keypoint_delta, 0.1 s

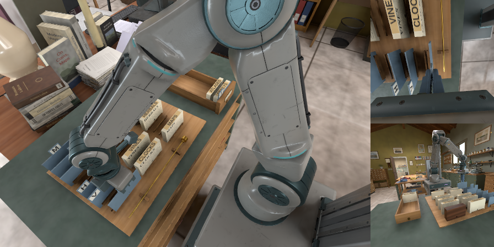R -194 557 192, -1 100 1, 85 2 -52, 3. Base. Camera 697, -1 81 59, 100 2 0

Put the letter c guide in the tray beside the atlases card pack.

R533492541507499497499499502 B500500500
